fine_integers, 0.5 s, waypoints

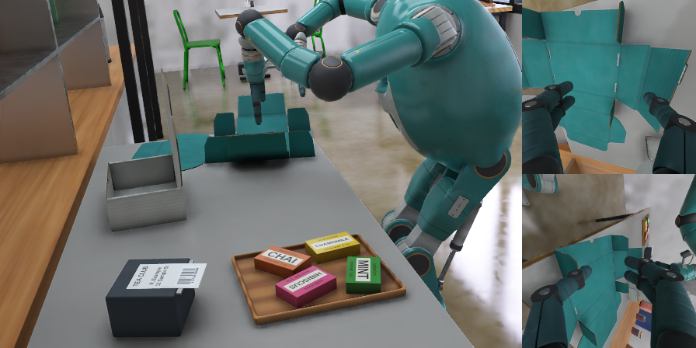R 370 -120 150, -1 84 -54, 5 54 84, 46, tips 0 -33 145, 12 30 147, -12 30 147. L 501 143 156, 0 -26 -96, 1 96 -26, 100, tips 0 59 146, 12 -58 147, -12 -58 147. Base. Camera 443 1693 550, 4 -93 -35, -100 -1 -8
37001,-12017,15050,-667,-27335,-14862,4606,0,-3341,14540,1152,2975,14689,-1151,2976,14689,50054,14297,15624,103,31123,-4190,10015,0,5911,14564,1151,-5817,14683,-1152,-5812,14681,0,0,0

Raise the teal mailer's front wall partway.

33100,-8290,13009,-863,-26549,-15654,3945,0,-2945,14550,1151,2770,14679,-1151,2770,14679,49675,4782,11486,108,31372,-329,10067,0,5869,14560,1152,-5849,14679,-1152,-5844,14676,-11,5,0
